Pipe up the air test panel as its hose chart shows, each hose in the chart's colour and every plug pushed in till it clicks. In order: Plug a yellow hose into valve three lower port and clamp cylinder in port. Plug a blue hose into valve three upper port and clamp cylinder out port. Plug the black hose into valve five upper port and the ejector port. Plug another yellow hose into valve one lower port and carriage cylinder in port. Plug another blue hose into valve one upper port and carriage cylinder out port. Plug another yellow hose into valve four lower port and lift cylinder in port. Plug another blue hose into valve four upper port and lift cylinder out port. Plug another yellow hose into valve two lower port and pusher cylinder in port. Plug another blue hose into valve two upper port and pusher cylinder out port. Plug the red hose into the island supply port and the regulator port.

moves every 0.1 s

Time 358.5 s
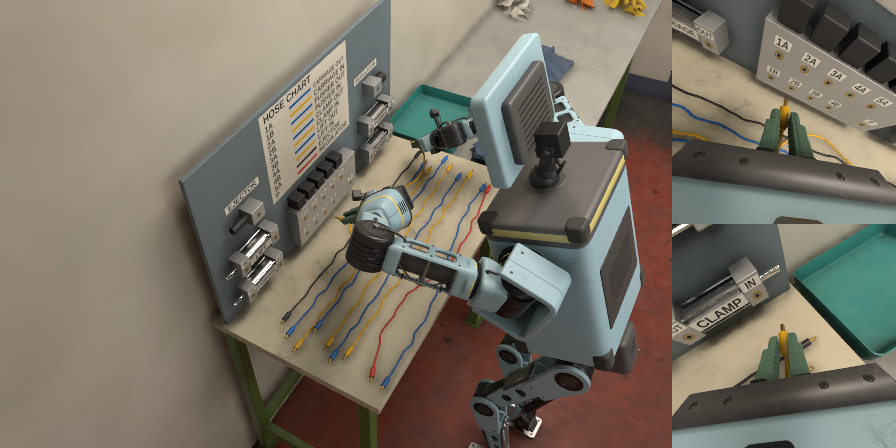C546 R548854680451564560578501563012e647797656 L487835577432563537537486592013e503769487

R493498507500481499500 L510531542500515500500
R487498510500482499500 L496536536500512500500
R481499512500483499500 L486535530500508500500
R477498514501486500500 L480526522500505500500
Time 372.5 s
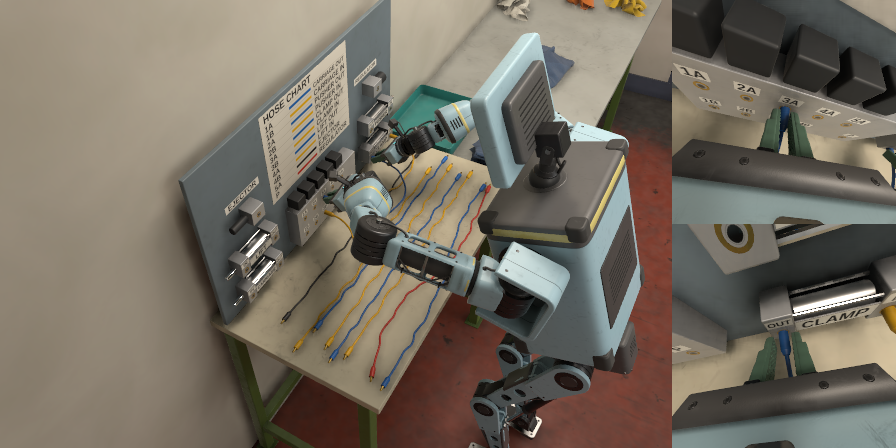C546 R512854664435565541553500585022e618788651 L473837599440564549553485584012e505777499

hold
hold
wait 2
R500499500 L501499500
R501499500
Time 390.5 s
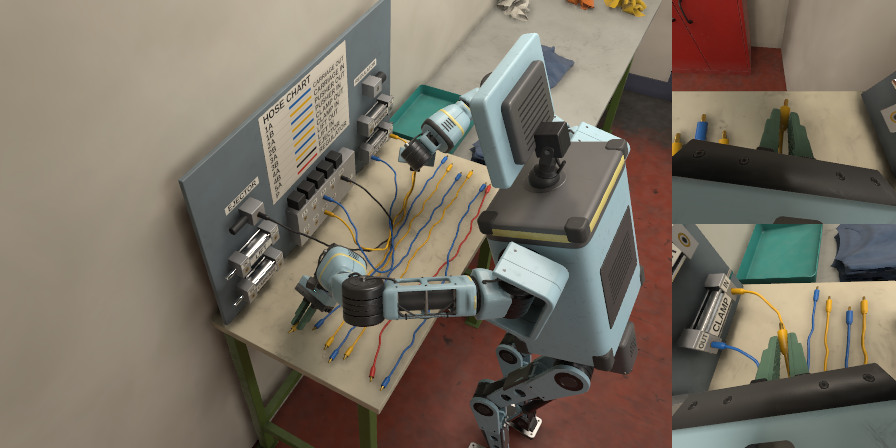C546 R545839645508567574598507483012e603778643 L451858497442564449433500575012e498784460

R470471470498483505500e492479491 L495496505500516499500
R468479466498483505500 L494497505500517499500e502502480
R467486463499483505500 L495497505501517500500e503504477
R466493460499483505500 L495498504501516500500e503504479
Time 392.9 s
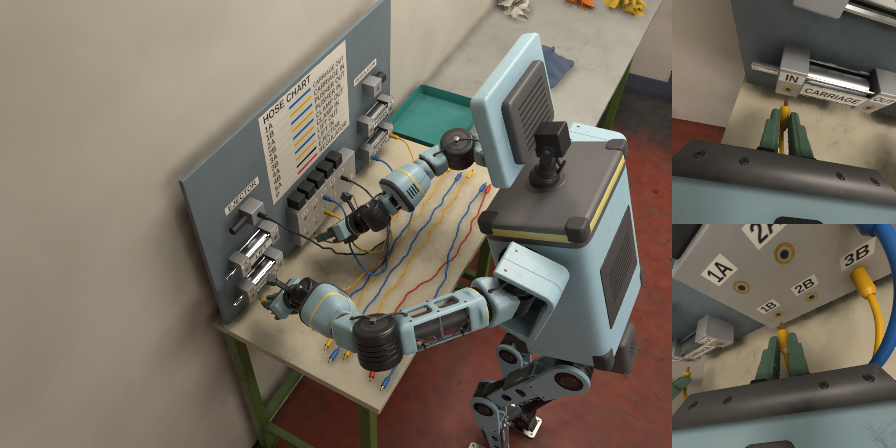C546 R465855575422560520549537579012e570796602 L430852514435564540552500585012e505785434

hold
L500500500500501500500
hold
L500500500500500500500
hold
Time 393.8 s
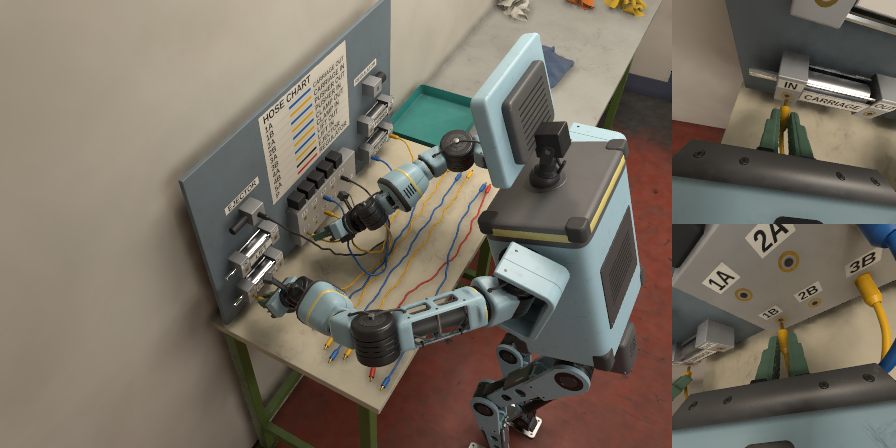C546 R463854576423560521549537579012e569796600 L426852516435564541553500585012e504785436

R490500506 L489500506
R490500506 L490499506
R490501506 L490500506
R488501507 L487500507
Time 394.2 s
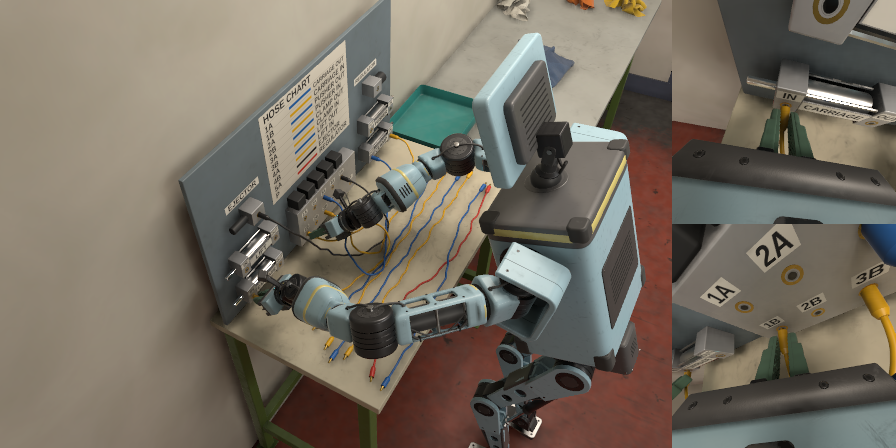C546 R460854578423560521550537579012e569798597 L424852518435565540553500585012e502784441

R487501508 L487500508
hold
R493501504 L492500504e500507499
R497501501e500496502 L497500501
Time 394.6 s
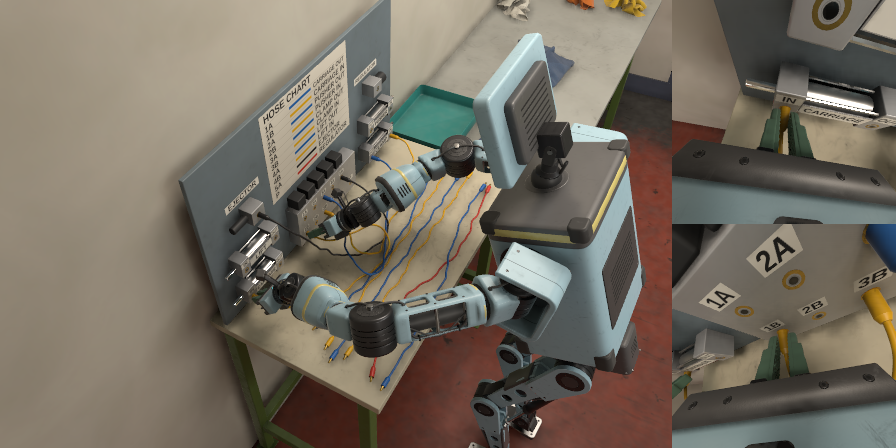C546 R459854578423561520550537579012e568798596 L423852518436565540553500585012e502785442

R499501500 L499500500
R500501500 L499500500
L499500500
hold
hold
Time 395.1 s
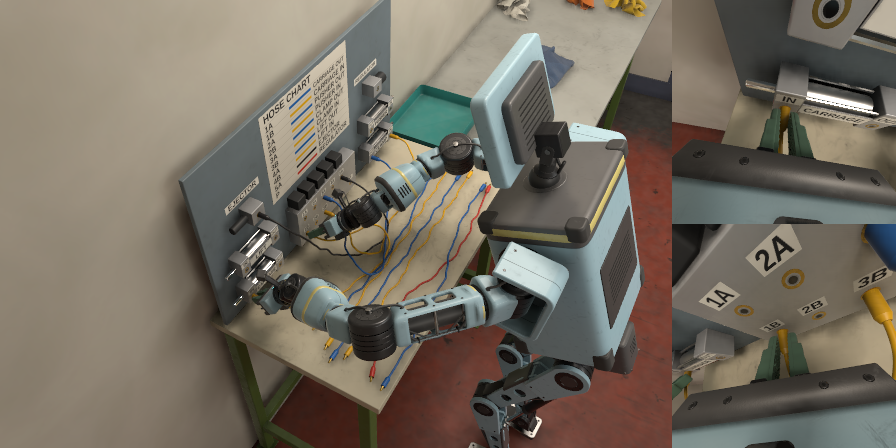C546 R459854578422560520549537579012e568797597 L423852518435564540553500585012e502785440

R499501500500500500514 L499500500500500500514
R499501500500500500510 L499500500500500500510
hold
hold
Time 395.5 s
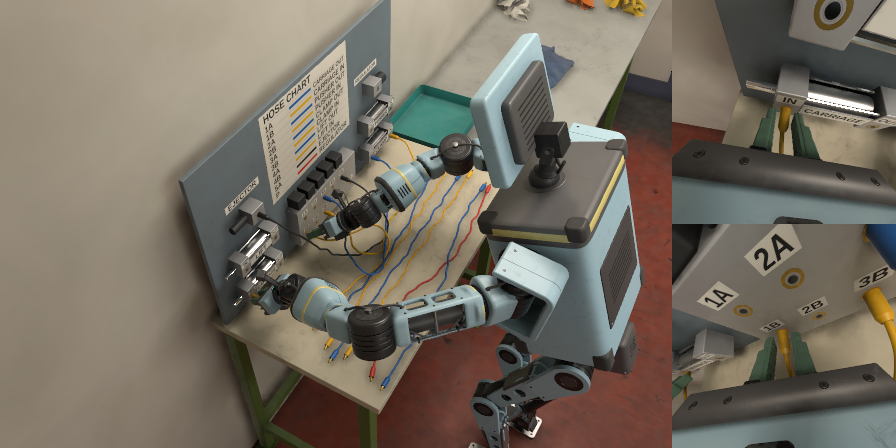C546 R459854578423560521549537579022e568797597 L422852518435564540553500585022e502785440

R500499500 L500500501
hold
L500499500
R501499500 L501499499
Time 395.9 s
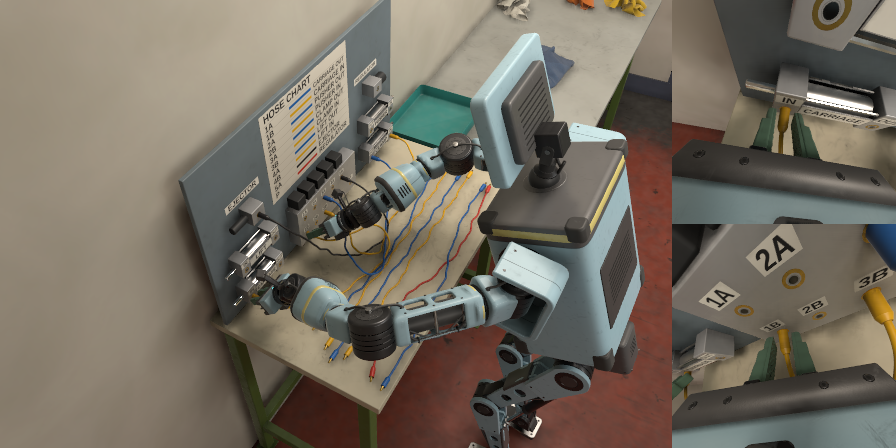C546 R459854578423560521549537579022e568797597 L422852519435564540553500585022e502785440

R505496499 L504496497
R512489497 L509490494
R520481493 L517487490500498500500
R527472487500502500500 L528488485500494500500
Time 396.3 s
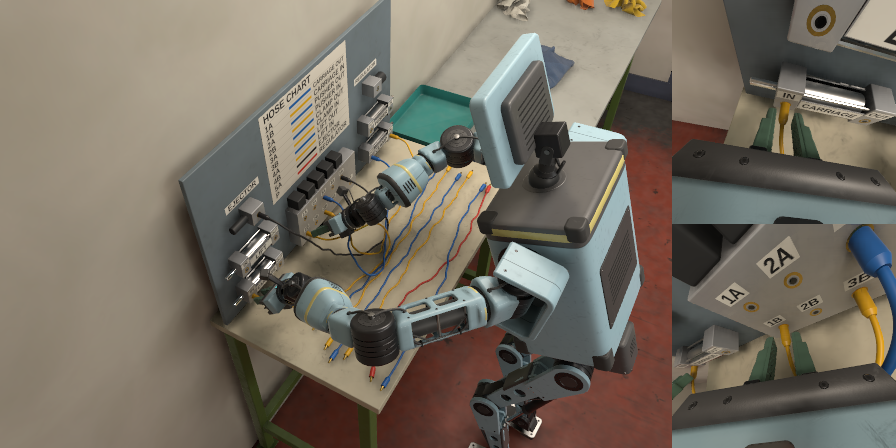C546 R464850576422560520549537579022e570793603 L427849516435564540552500586022e504784435

R532467488500504499500 L533492481500490500500
R539466495501507497500e509468517 L530495483500487500500
R544470506501510496500e511468518 L524498487500485500500
R546474515501513496500 L518499490500484500500
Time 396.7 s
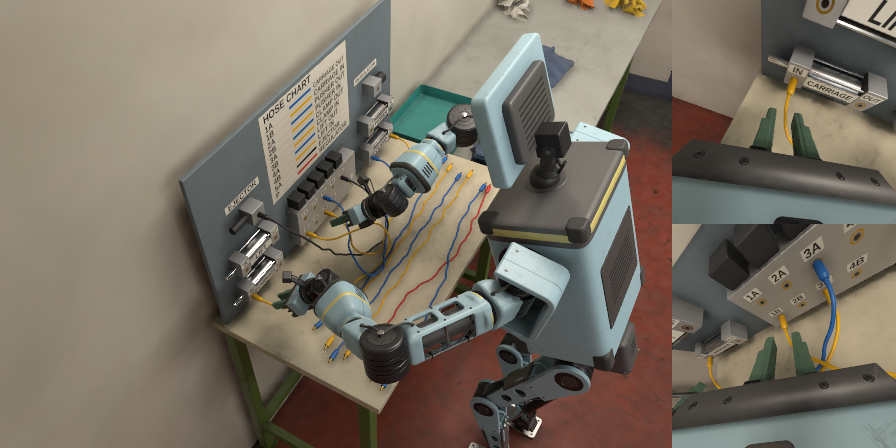C546 R481835574426561528558535574022e574780611 L440846509428564527535500594022e508785427

R546481523501515496500 L514501491500483500500
R543488532501516495500 L511498492500483500500
R541497539501516495500 L510499493500483500500
R539501543501516495500e518491522 L510500494499483500500
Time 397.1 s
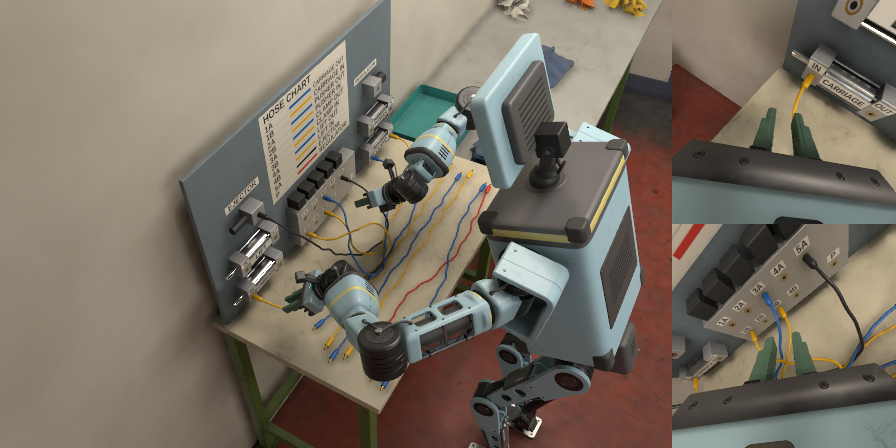C546 R500830587438565544575531559022e581773621 L445845505424564508510499599022e507786429

R538504545501517495500e518493521 L510500494499483500500
R537505546501517495500e519496521 L509499494500483500500
R537505546501517495500 L509500494500482500500
R537504545502517495500 L508499495500482500500
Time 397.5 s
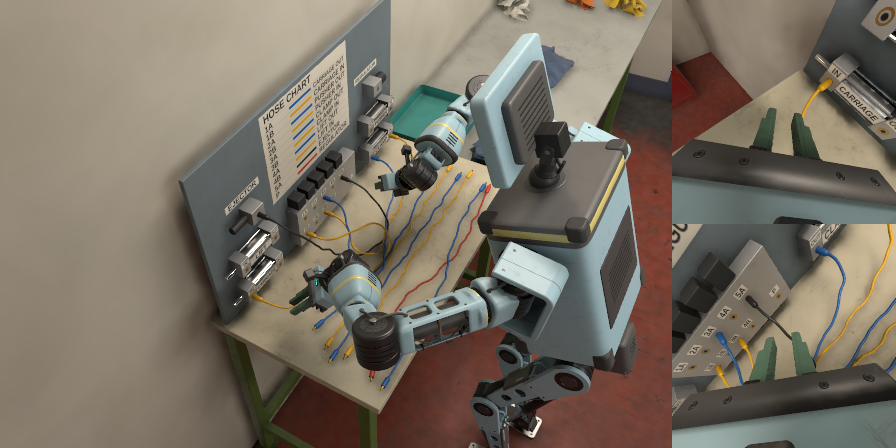C546 R516831607455568558589525539022e589771630 L450845502424564488484499599022e503786436

R538506545501517494500 L509501495499483499500
R537505544501516495500 L508499495499483500500
R537504543501516495500e523500518 L508499495500483500500
R538504543501517495500e523498516 L509500495500483500500e495499518
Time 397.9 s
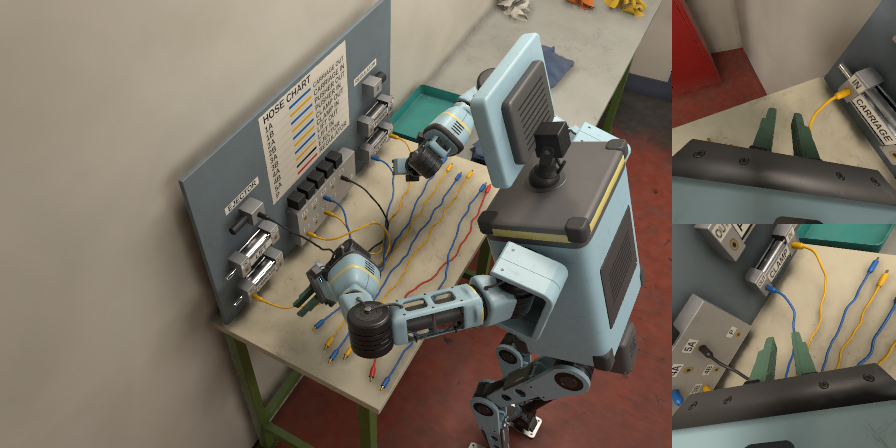C546 R532833627476569568597518517022e599772639 L454845500430564469459500591022e501787444

R538503543501517495500e525499516 L509500495500483500500
R537503543501516496500e525502515 L509500496500483500500
R537505542501516496500e525503514 L509501496500483500500
R537507541502517495500 L509503496500483500500
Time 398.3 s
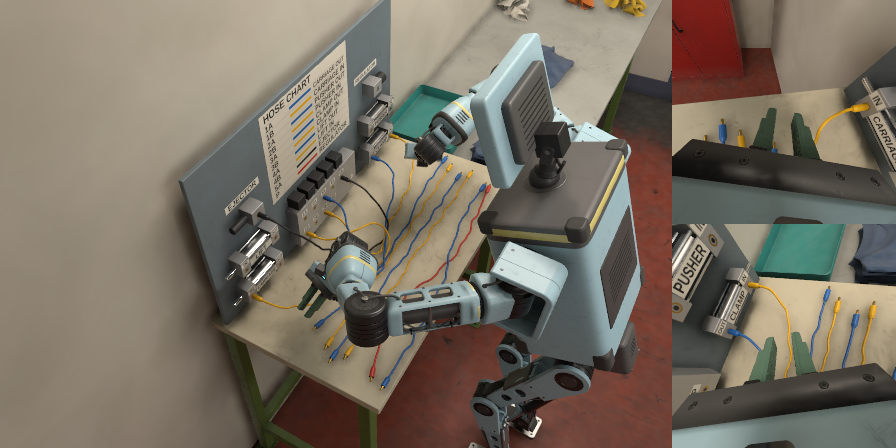C546 R549835646498569572599511492022e610772646 L458845498440564452437500578022e499787451

R536510540501517495500 L509503496500483500500e498500516
R536519537501517495500 L510506497499483500500e498496518
R534526534501516496500 L508510499500485500500e498496520
R532533529501516496500 L506520500500488500500e498503519
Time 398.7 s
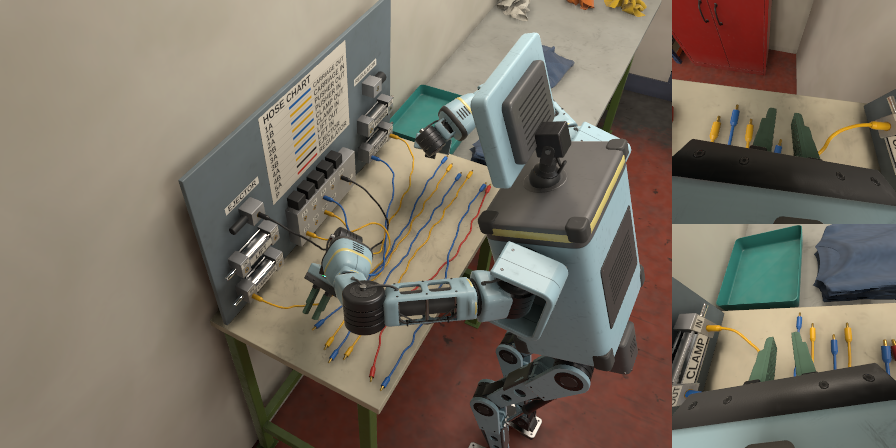C546 R564843662521567571594505467022e619777651 L462848497454564439420500560022e498787459

R528536526501516496500 L505527505500492500500e499511519
R523539523501515496500 L506530514500496499500
R513536518501512497500 L508525521
R498529509500506498500 L510518522
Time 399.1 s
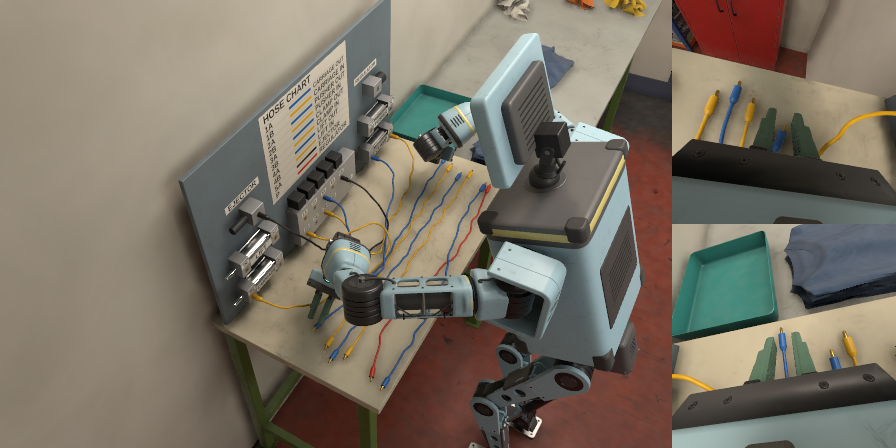C546 R574859673540564565585500447022e618787651 L464860503459564435415500553022e498793468

R488518502500502499500 L508510517
R490507499 L504505508
hold
hold
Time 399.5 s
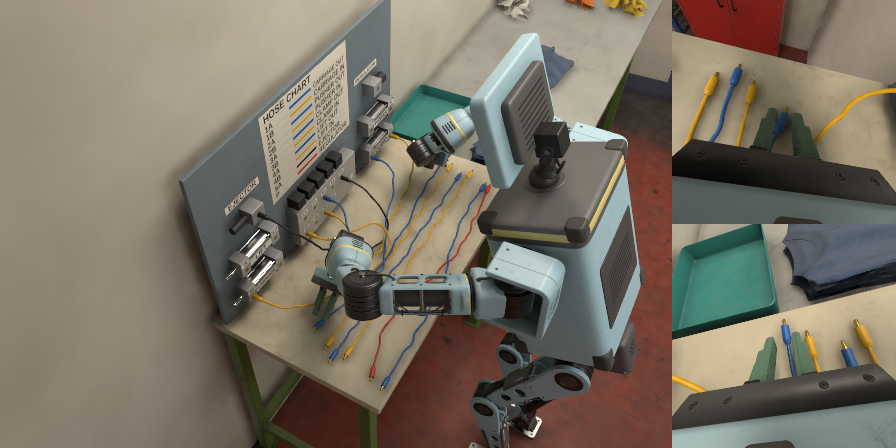C546 R571863673542564565584500446022e614790649 L467863507459564435415500553022e498795473

hold
R503505504500499500500 L501503501500506500500
R506510508 L501506501500512500500
R508513509500499500500 L501510500500515500500
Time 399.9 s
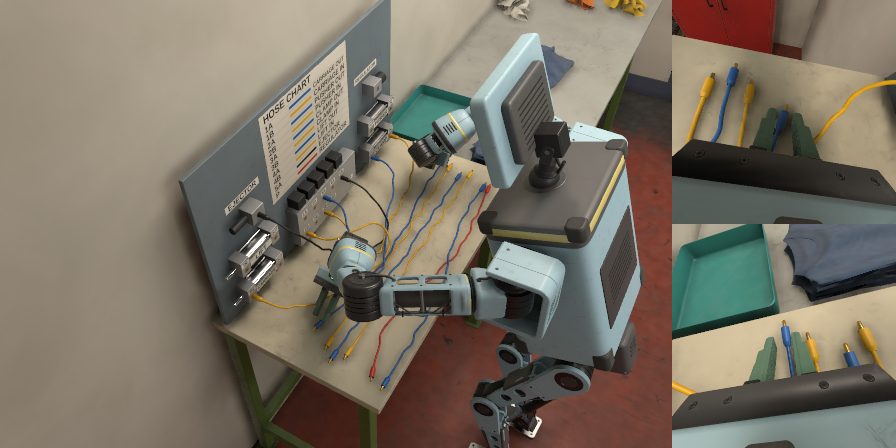C546 R572866675541564565585500447022e615791650 L467864507454564439420500561022e498795471

R507514509 L500512500500514500500
R505513508 L498514498500509500500
R503511505 L497513497
R502506502 L498509498
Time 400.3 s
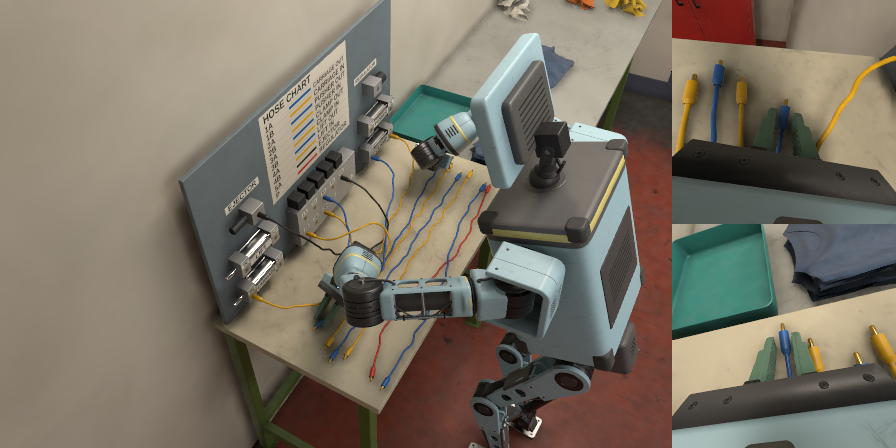C546 R574871678541564565585500447022e616794650 L466870507446564446430500571022e498797468

L499504499500500500500
L500502500
hold
R501503501500500500478 L500502500500500500478
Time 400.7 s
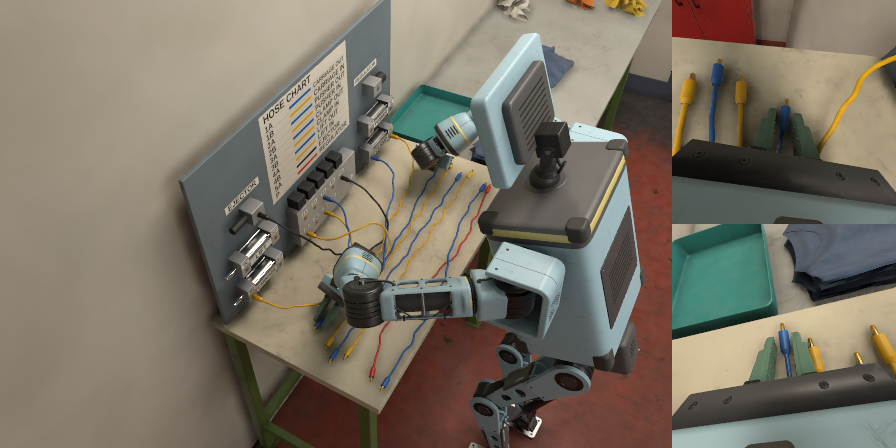C546 R574871678541564565585500447022e616794650 L466870507445564446430500571022e498797469

hold
hold
hold
hold
hold
